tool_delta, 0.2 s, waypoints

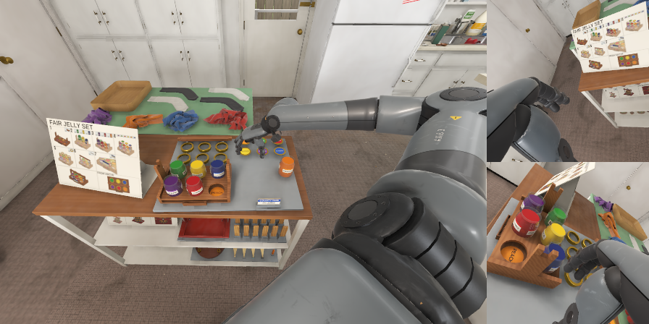R 28 496 530, 1 100 1, -94 1 34, 77, tips 17 0 124, 28 93 125, 6 94 125, -13 40 67. L -554 247 -19, 0 100 0, 57 0 -82, 96, tips 17 13 122, 29 -106 123, 6 -107 125, -18 -107 121. Base. Head -35 46. Camera 692, 0 72 69, 100 0 0

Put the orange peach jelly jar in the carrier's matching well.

R443422507500501475501t500499500i500500500m500501500r500500500 L500500500 B500500500 E500500
